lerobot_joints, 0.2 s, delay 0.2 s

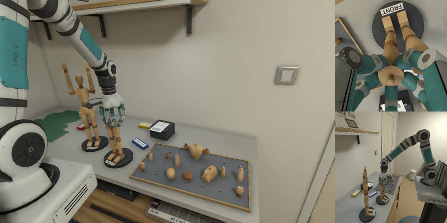R joints -5 16 119 0 45 1, 510 45 217, 0 0 -100, 100 7 0, 27, tips 0 -22 145, 21 -7 145, 13 17 146, -12 17 146, -20 -7 146. Torso joints 752. Camera -141 -408 600, 88 26 -41, 26 -96 -4
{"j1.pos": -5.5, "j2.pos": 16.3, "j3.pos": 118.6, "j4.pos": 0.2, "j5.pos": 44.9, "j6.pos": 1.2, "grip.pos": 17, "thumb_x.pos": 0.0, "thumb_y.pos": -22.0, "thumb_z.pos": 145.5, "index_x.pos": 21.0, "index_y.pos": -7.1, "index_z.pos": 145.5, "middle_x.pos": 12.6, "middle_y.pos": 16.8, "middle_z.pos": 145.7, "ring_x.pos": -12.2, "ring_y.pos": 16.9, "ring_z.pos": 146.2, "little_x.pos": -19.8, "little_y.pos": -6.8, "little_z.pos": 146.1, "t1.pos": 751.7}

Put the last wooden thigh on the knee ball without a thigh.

{"j1.pos": -5.5, "j2.pos": 18.0, "j3.pos": 119.0, "j4.pos": 0.2, "j5.pos": 43.4, "j6.pos": 1.2, "grip.pos": 7, "thumb_x.pos": 0.0, "thumb_y.pos": -4.7, "thumb_z.pos": 136.0, "index_x.pos": -3.5, "index_y.pos": -1.2, "index_z.pos": 131.1, "middle_x.pos": -2.4, "middle_y.pos": -2.2, "middle_z.pos": 131.8, "ring_x.pos": 1.8, "ring_y.pos": -4.1, "ring_z.pos": 131.2, "little_x.pos": 4.6, "little_y.pos": 2.1, "little_z.pos": 130.7, "t1.pos": 751.3}
